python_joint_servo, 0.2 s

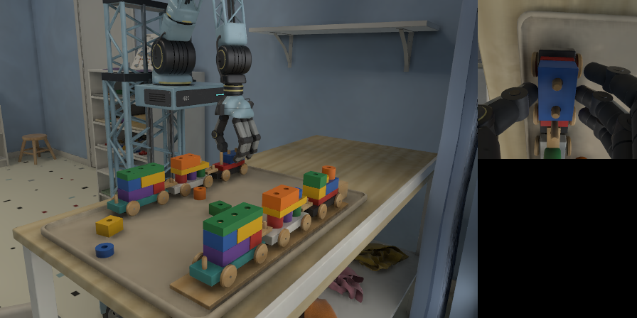R joints 19 27 -3 138 5 15 -23, 458 -157 81, 1 0 -100, 100 -6 1, 40, tips 0 -34 177, 30 38 178, 0 30 180, -30 39 178. Torso joints 484. Base. Camera 1096 -1063 357, -54 80 -26, 82 57 2
arm.servo_j([0.331, 0.463, -0.050, 2.413, 0.094, 0.255, -0.402])
arm.gripper.move(0.040)
arm.move_thumb(0.000, -0.034, 0.177)
arm.move_index(0.030, 0.038, 0.178)
arm.move_middle(0.000, 0.030, 0.180)
arm.move_ring(-0.030, 0.039, 0.178)
torso.move(0.484)
base.move(0.000, 0.000, 0.000)

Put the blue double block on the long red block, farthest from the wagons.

arm.servo_j([0.329, 0.453, -0.053, 2.412, 0.092, 0.266, -0.401])
arm.gripper.move(0.043)
arm.move_thumb(0.000, -0.037, 0.177)
arm.move_index(0.030, 0.043, 0.178)
arm.move_middle(0.000, 0.032, 0.180)
arm.move_ring(-0.030, 0.043, 0.178)
